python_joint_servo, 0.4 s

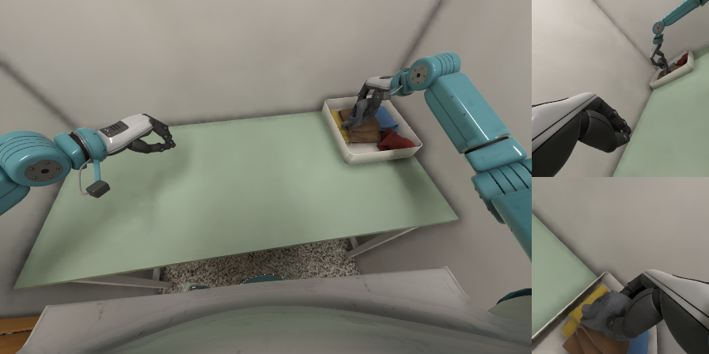R joints 54 44 -32 76 50 -62 6, 637 -376 930, 8 1 -100, 99 11 8, 20, tips 15 27 124, 21 61 125, 4 65 125. L joints 27 68 -30 125 62 -30 7, 480 211 986, 36 -30 -88, -67 57 -47, 0, tips 14 -42 123, 22 -50 125, 4 -50 126. Torso joints 308. Base. Head -5 58. Camera 136 -6 1349, 53 -5 -85, -9 -100 0
right.servo_j([0.935, 0.764, -0.552, 1.324, 0.877, -1.087, 0.100])
right.gripper.move(0.020)
right.move_thumb(0.015, 0.027, 0.124)
right.move_index(0.021, 0.061, 0.125)
right.move_middle(0.004, 0.065, 0.125)
left.servo_j([0.472, 1.188, -0.528, 2.187, 1.085, -0.525, 0.114])
left.gripper.move(0.000)
left.move_thumb(0.014, -0.042, 0.123)
left.move_index(0.022, -0.050, 0.125)
left.move_middle(0.004, -0.050, 0.126)
torso.move(0.308)
base.move(0.000, 0.000, 0.000)
head.move(-0.086, 1.014)

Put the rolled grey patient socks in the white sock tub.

right.servo_j([0.916, 0.776, -0.556, 1.345, 0.877, -1.101, 0.111])
right.gripper.move(0.019)
right.move_thumb(0.015, 0.028, 0.124)
right.move_index(0.021, 0.059, 0.125)
left.move_thumb(0.014, -0.043, 0.122)
left.move_index(0.022, -0.048, 0.125)
left.move_middle(0.005, -0.050, 0.124)
